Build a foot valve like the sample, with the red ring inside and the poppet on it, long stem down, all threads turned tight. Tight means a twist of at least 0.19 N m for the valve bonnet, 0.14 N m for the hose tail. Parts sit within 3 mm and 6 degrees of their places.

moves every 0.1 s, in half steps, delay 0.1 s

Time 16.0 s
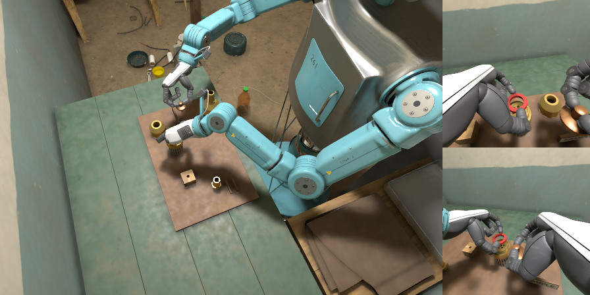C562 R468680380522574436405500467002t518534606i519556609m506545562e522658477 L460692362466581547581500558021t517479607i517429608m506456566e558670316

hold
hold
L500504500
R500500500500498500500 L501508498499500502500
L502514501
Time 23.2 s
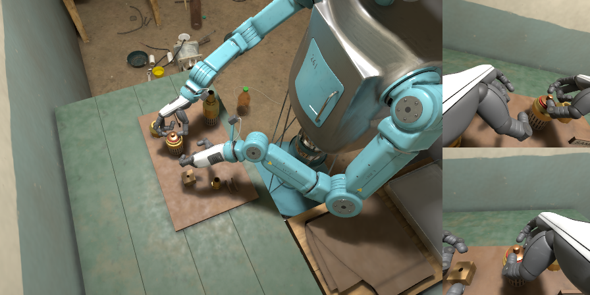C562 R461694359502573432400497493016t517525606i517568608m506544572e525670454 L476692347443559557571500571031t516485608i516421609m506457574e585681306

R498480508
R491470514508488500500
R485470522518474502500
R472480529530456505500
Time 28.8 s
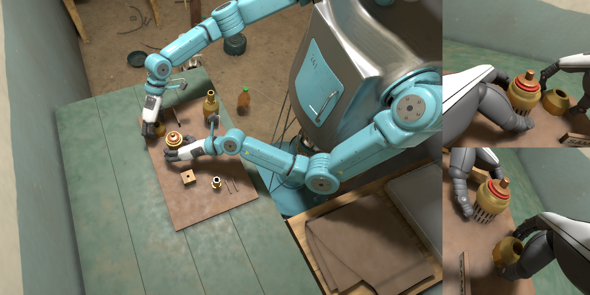C562 R443710379500600500461500408064t515508624i523586626m506587625e506647445 L462708360443559557571500571060t515491624i521416626m504416625e574680323

Rt500505500i500496500m500495500 Lt500489500i500512500m500512500
Rt500500501 Lt500490500i500507500m500504500
Rt501515499i500494499m500494498 Lt500493499i500505499m500503499
Rt502529495i499486498m500487497 Lt502478495i499513497m500507497
Rt503538490i499481497m499482495 Lt503466490i499522494m500512496
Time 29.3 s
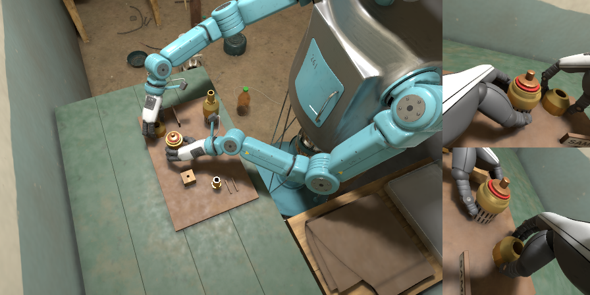C562 R443710379500600500461500408052t515513625i524580625m506579625e506647445 L462708360443559557571500571044t515483625i521424626m504423626e574680322

Rt502535491i498483497m499483495 Lt503464488i499524493m500513496
R501492498t502532492i498482497 L503494499t503462487i499526492m500516495
R505480497500496500500t502527494i498485498m500486497 L505488497
R513458493500486500500t501522496i499488499m501488498 L514480496502506501500m501516496
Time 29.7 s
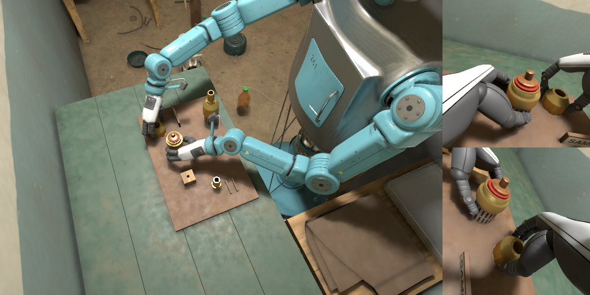C562 R444709379500600500462500408050t515514624i524579625m505579625e506648445 L462708360443559557571500571042t515482624i521425625m504424625e574680322

R526440489500474500500t501517497i499490499m501491498 L530476492501512503500
R544426480500460500500t500513498i499492499m501492498 L552480487499522502500
R558424474500446500500t500510499i499494499m500494499 L571486480500530500500
R571428468500434500500t500509499 L582490477502534501500e544480392
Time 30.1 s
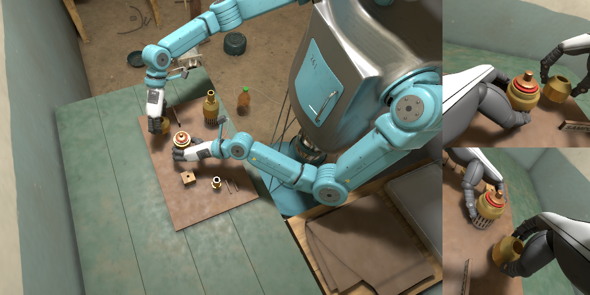C562 R450697376500600500483500401051t515513624i524579626m506579625e504645448 L470705358449559563578500562042t513482624i520425625m504424626e579681314

R578438464500426500500t501512499i499493499m500493499 L586496479502534501500e542468392
R586446460498418499500t501517498i499492499m500492498 L586496479500534500500e537458394
R591454457500414500500t501519497i499491499m500491498 L584496478500536500500
R595458456501412498500 L582496477500536500500
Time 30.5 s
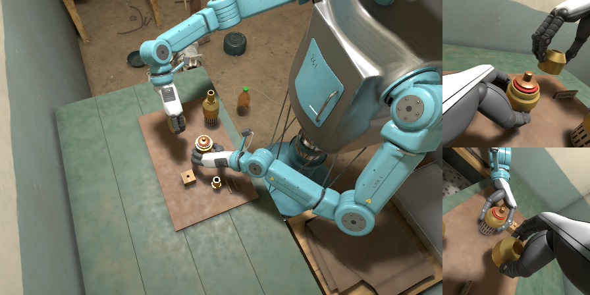C562 R467685368499600499537500407051t515513624i524579625m506579625e502640444 L489705355466559573591500542042t513482624i520425625m504424626e588675293

R595458456501412498500 L580498479502534501500t506462487i500525493
R595462458501412498500t501518498 L567502481502526501500
R593468458500412500500e508470421 L547510485500520500500
R593482458500412500500e513468418 L523514493500512500500
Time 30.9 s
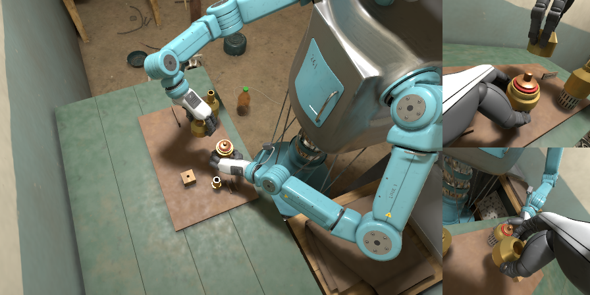C562 R487677360500600500585500447051t515513624i524579625m506579625e502635430 L504706351482559579598500522042t514482624i521426625m504424626e593664277

R588498458500416500500e517464419 L509514497
R576518465501430498500t501517498m500492498e520470429 L504510499
R558532476501448498500e520480443 L500504500
R533542487500470500500e515494465
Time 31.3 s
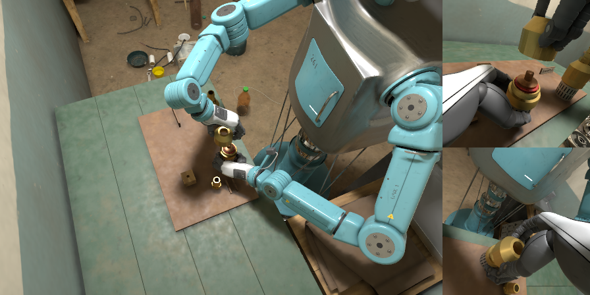C562 R504678352500600500600500500051t515513624i524579625m506579625e505629414 L507708351485559580598501518042t515482624i522425625m504424626e593662274

R514542494500486500500e510502482
R503532499e505506491 L500500500
R500518500e503506497
R501506498e503502499
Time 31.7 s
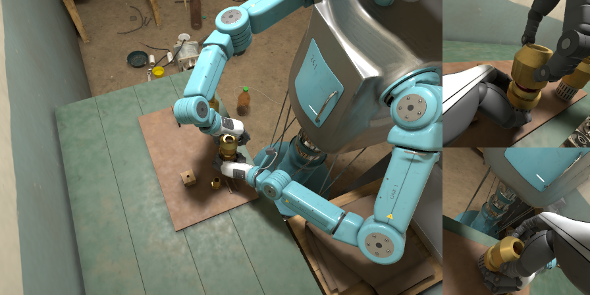C562 R507686351500600500599500511051t515513624i524579625m506579625e508629409 L506709351485559579598500518042t515482624i522425625m504424626e593662274

hold
R500498500
hold
hold
Re504514501
